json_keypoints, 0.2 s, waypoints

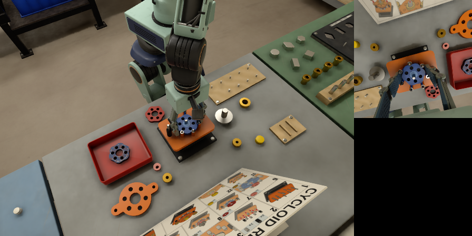R 330 -253 89, 1 0 -100, -27 -96 0, 74. Base. Camera 566 -515 682, -39 36 -85, 73 69 -4
{"arm": {"points": [329.1, -252.6, 209.0, 343.0, -207.4, 89.1, 317.3, -298.2, 88.9]}, "base": [0.0, 0.0, 0.000]}

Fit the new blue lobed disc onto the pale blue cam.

{"arm": {"points": [328.9, -252.4, 211.1, 344.3, -202.6, 91.2, 315.8, -302.9, 91.1]}}
